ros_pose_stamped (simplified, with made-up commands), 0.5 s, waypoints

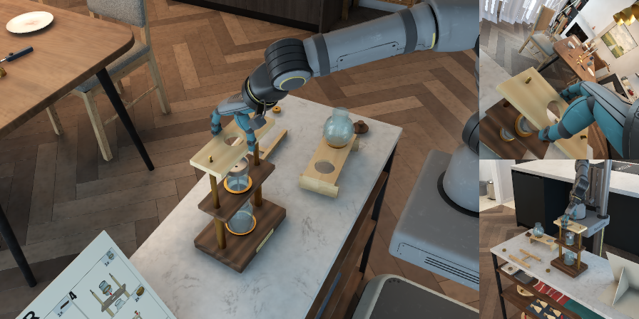R 486 263 286, -1 0 -100, 100 -6 -1, 66, tips 13 2 105, 18 80 106, 3 80 105. Base. Camera 118 792 843, 41 -60 -69, -85 -52 -5
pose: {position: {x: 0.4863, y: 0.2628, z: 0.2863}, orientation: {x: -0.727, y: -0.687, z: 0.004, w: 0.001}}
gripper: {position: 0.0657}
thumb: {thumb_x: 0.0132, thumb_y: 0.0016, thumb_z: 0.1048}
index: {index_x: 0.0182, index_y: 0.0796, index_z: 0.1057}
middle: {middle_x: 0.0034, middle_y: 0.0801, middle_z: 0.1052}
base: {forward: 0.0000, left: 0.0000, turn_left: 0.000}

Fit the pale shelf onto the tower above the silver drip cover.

pose: {position: {x: 0.4866, y: 0.2619, z: 0.2972}, orientation: {x: -0.727, y: -0.687, z: 0.004, w: 0.001}}
gripper: {position: 0.0712}
thumb: {thumb_x: 0.0130, thumb_y: -0.0014, thumb_z: 0.1045}
index: {index_x: 0.0181, index_y: 0.0832, index_z: 0.1052}
middle: {middle_x: 0.0033, middle_y: 0.0834, middle_z: 0.1051}
